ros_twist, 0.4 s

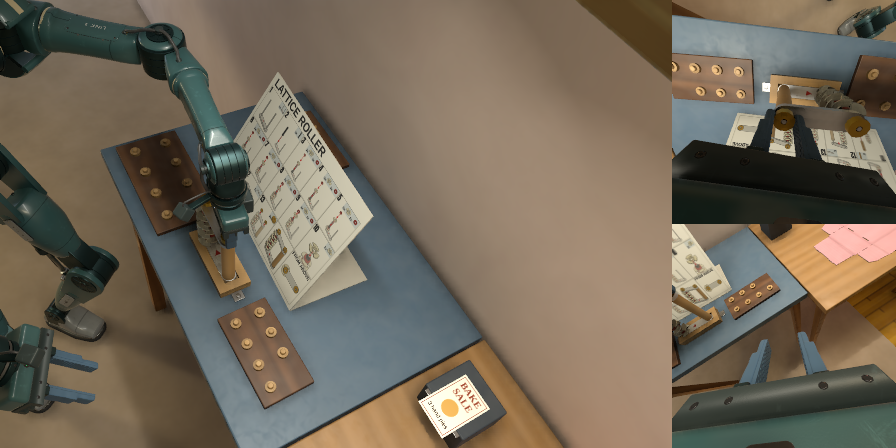R 540 -256 217, 61 35 -71, 50 -87 0, 39. L 587 106 171, 0 0 -100, -71 71 0, 27. Base. Camera 904 -462 1131, -12 58 -81, 92 37 13

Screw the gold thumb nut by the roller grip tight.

right_twist: {linear: {x: 0.000, y: 0.000, z: 0.000}, angular: {x: 0.00, y: 0.00, z: 0.00}}
right_gripper: {position: 0.039}
left_twist: {linear: {x: 0.000, y: 0.000, z: 0.000}, angular: {x: 0.00, y: 0.00, z: -0.77}}
left_gripper: {position: 0.000}
cmd_vel: {linear: {x: 0.000, y: 0.000}, angular: {z: 0.000}}
